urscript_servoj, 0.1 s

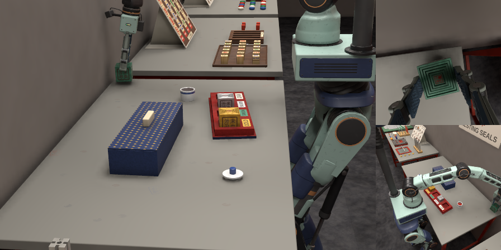R joints 18 67 -14 49 22 56 -41, 701 -263 78, 19 3 -98, 13 -99 0, 57. Torso joints 388. Base. Camera 182 1778 614, 13 -93 -35, -99 -13 -3
servoj([0.3128, 1.1708, -0.2447, 0.8626, 0.3908, 0.9808, -0.7148])
rq_move(150)
set_torso([0.388])
set_base([0.000, 0.000, 0.0000])

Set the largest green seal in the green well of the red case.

servoj([0.3118, 1.1404, -0.2444, 0.8903, 0.3907, 0.9763, -0.7204])
rq_move(167)
